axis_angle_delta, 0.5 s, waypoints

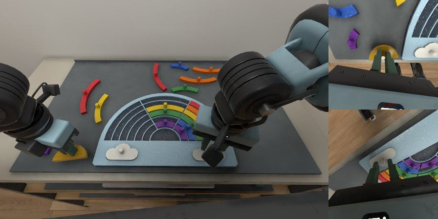R 337 -136 67, 0 0 -100, 42 91 0, 24. L 366 224 54, 1 -1 -100, -30 -95 0, 11. Base. Head -5 53. Camera 196 -6 421, 60 -5 -79, -9 -100 0

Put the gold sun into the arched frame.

right position: 9.9 -1.4 0.7; rotation: 0.03 -0.16 -0.99 0.7
left position: 1.2 -8.4 2.8; rotation: 0.01 0.09 -1.00 2.9; gripper: 0.0
base: 0.0 0.0 0.0
